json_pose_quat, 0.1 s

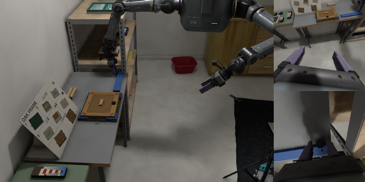R 7 -671 18, -3 19 -98, -99 -14 0, 44. L 522 17 271, 6 -74 -67, -97 11 -22, 94. Base. Camera 1772 -75 1061, -81 -19 -56, -21 98 -2
{"right": {"position": [0.007, -0.671, 0.018], "rotation": [0.064, -0.752, 0.652, 0.074], "gripper": 0.044}, "left": {"position": [0.522, 0.017, 0.271], "rotation": [0.229, 0.573, -0.711, 0.338], "gripper": 0.094}, "base": [0.000, 0.000, 0.000]}

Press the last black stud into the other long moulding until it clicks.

{"right": {"position": [0.006, -0.669, 0.008], "rotation": [0.063, -0.752, 0.652, 0.073]}}
